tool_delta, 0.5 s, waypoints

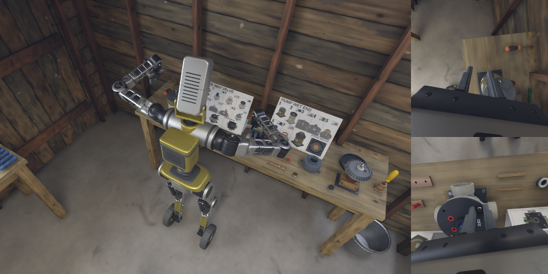R 349 1238 1116, 0 100 1, -94 0 34, 17. L -340 1039 1450, -25 93 28, 75 0 66, 32. Base. Camera 1352, 2 75 67, 100 -2 0

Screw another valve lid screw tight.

R500500500499500514483 B500500500
